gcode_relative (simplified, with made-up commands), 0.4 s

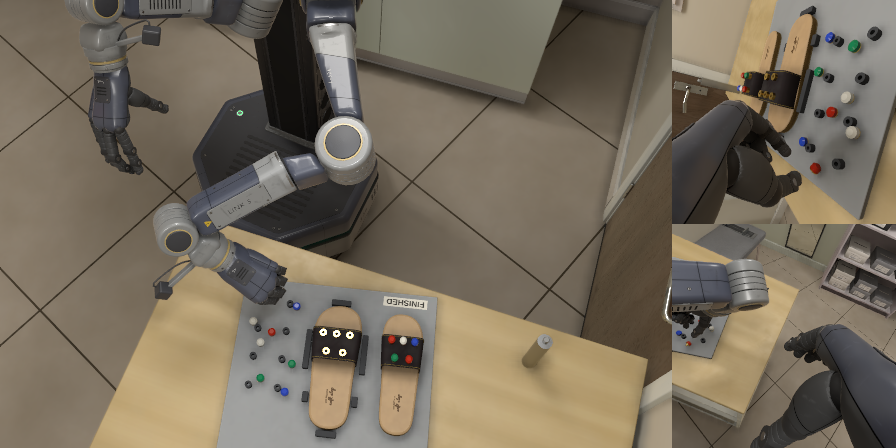R 436 38 287, -11 32 -94, 99 10 -8, 96, tips 15 -12 123, 21 106 124, 4 106 125, -13 107 122, -28 104 102. L 528 289 78, -37 13 -92, -29 -96 -2, 8, tips 15 -30 125, 16 -64 126, 6 -43 74, -10 -40 66, -21 -39 60. Camera 895 626 1382, -37 -19 -91, -42 91 -2

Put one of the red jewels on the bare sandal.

T2 G91 G1 X1.7 Y1.1 Z-15.1 A7.4 B13.4 C4.2 S8.3
